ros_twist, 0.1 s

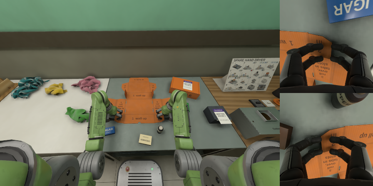R 441 -171 17, -1 20 -98, -1 98 20, 17, tips 18 -18 132, 18 15 130, -18 15 131, -18 -18 132. L 438 179 17, 1 -20 -98, -2 98 -20, 17, tips 18 18 132, 18 -15 131, -18 -15 130, -18 18 132. Base. Head 0 50. Camera 110 0 696, 65 0 -76, 0 -100 0

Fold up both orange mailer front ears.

right_twist: {linear: {x: 0.000, y: 0.042, z: 0.088}, angular: {x: 0.00, y: 0.00, z: 0.00}}
right_gripper: {position: 0.013}
right_thumb: {thumb_x: 0.000, thumb_y: 0.000, thumb_z: 0.000}
right_index: {index_x: 0.000, index_y: 0.000, index_z: 0.000}
right_middle: {middle_x: 0.000, middle_y: 0.000, middle_z: 0.000}
right_ring: {ring_x: 0.000, ring_y: 0.020, ring_z: -0.007}
left_twist: {linear: {x: -0.010, y: -0.042, z: 0.089}, angular: {x: 0.00, y: 0.00, z: 0.00}}
left_gripper: {position: 0.002}
left_thumb: {thumb_x: 0.000, thumb_y: 0.000, thumb_z: 0.000}
left_index: {index_x: 0.000, index_y: 0.000, index_z: 0.000}
left_middle: {middle_x: 0.000, middle_y: 0.000, middle_z: 0.000}
left_ring: {ring_x: 0.000, ring_y: 0.000, ring_z: 0.000}
cmd_vel: {linear: {x: 0.000, y: 0.000}, angular: {z: 0.00}}
head: {pan: 0.00, tilt: 0.00}
